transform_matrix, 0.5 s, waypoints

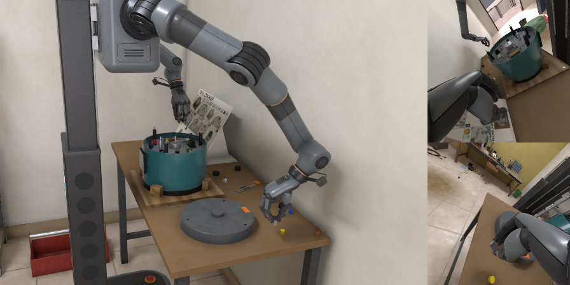R 410 -411 89, 1 0 -100, -95 31 -1, 5, tips 17 37 123, 25 59 124, 6 57 124, -13 42 57. L 331 330 200, 0 0 -100, -17 99 0, 22, tips 17 -28 123, 25 -66 124, 6 -66 124, -13 -41 67. Base. Camera -178 -1300 682, 37 87 -33, 93 -37 5
right matrix: -0.315 -0.949 0.007 0.410 -0.949 0.315 -0.003 -0.411 0.001 -0.008 -1.000 0.089; gripper: 0.005; thumb: 0.017 0.037 0.123; index: 0.025 0.059 0.124; middle: 0.006 0.057 0.124; ring: -0.013 0.042 0.057
left matrix: -0.986 -0.167 0.001 0.331 -0.167 0.986 0.003 0.330 -0.001 0.003 -1.000 0.200; gripper: 0.022; thumb: 0.017 -0.028 0.123; index: 0.025 -0.066 0.124; middle: 0.006 -0.066 0.124; ring: -0.013 -0.041 0.067
base: 0.000 0.000 0.000

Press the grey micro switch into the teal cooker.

right matrix: -0.315 -0.949 0.006 0.410 -0.949 0.315 -0.003 -0.411 0.001 -0.007 -1.000 0.093; gripper: 0.000; thumb: 0.019 0.054 0.117; index: 0.024 0.051 0.121; middle: 0.006 0.048 0.120; ring: -0.013 0.041 0.058
left matrix: -0.986 -0.167 0.000 0.331 -0.167 0.986 0.002 0.330 0.000 0.002 -1.000 0.203
